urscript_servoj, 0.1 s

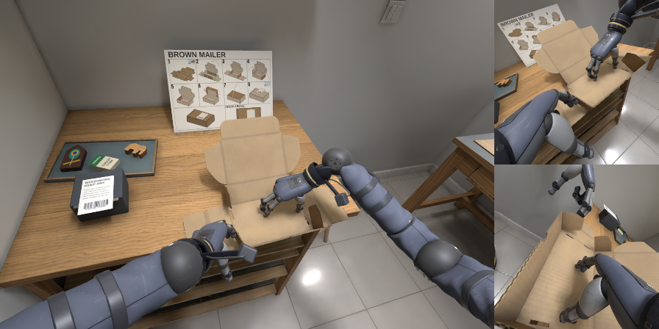R joints 48 18 -37 77 68 -83 -48, 584 -69 846, 2 0 -100, 15 99 1, 89, tips 15 -5 124, 24 99 125, 5 99 125, -10 40 66, -22 39 60. L joints 93 58 -111 124 54 -39 75, 471 125 891, -10 -34 -94, -97 26 1, 88, tips 15 5 125, 23 -97 125, 7 -99 126, -9 -41 66, -22 -40 59. Torso joints 654. Base. Camera 236 213 1437, 66 -28 -70, -28 -95 11
servoj([0.8441, 0.3146, -0.6378, 1.3382, 1.1878, -1.4553, -0.8433]) # right
rq_move(19) # right
set_thumb([0.015, -0.005, 0.124]) # right
set_index([0.024, 0.099, 0.125]) # right
set_middle([0.005, 0.099, 0.125]) # right
set_ring([-0.010, 0.040, 0.066]) # right
set_little([-0.022, 0.039, 0.060]) # right
servoj([1.6304, 1.0177, -1.9422, 2.1619, 0.9397, -0.6787, 1.3007]) # left
rq_move(21) # left
set_thumb([0.015, 0.005, 0.125]) # left
set_index([0.023, -0.097, 0.125]) # left
set_middle([0.007, -0.099, 0.126]) # left
set_ring([-0.009, -0.041, 0.066]) # left
set_little([-0.022, -0.040, 0.059]) # left
set_torso([0.654])
set_base([0.000, 0.000, 0.0000])

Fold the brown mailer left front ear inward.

servoj([0.8493, 0.3044, -0.6586, 1.3115, 1.1721, -1.4651, -0.8423]) # right
rq_move(12) # right
set_thumb([0.015, -0.005, 0.125]) # right
set_index([0.024, 0.099, 0.126]) # right
set_middle([0.007, 0.105, 0.126]) # right
set_ring([-0.010, 0.040, 0.067]) # right
set_little([-0.021, 0.039, 0.060]) # right
servoj([1.6256, 0.8247, -1.8868, 2.1938, 0.8030, -1.0009, 1.5438]) # left
rq_move(19) # left
set_index([0.024, -0.099, 0.126]) # left
set_base([0.000, 0.000, 0.0001])
